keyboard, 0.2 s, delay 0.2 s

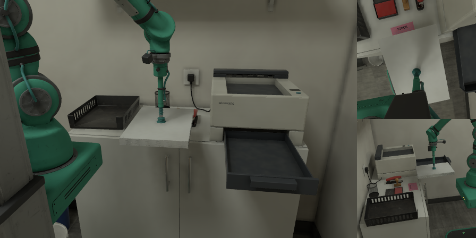R -62 335 877, -1 100 1, 98 1 -19, 0. Camera 1266, 0 35 94, 100 0 0

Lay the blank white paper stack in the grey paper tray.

> d35 f2 s32
